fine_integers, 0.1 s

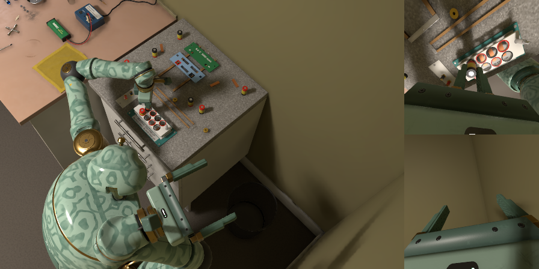R 349 -234 745, 99 3 10, 3 -100 -2, 110. L 408 393 84, 1 0 -100, -47 -89 0, 22. Base. Camera 187 -447 1508, 22 39 -89, 90 -43 4
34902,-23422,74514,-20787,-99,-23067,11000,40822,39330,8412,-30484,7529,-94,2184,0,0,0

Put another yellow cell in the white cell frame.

34924,-23442,74502,-20789,-98,-23066,11000,40732,39310,8259,-30478,7530,-96,1598,3,2,-4
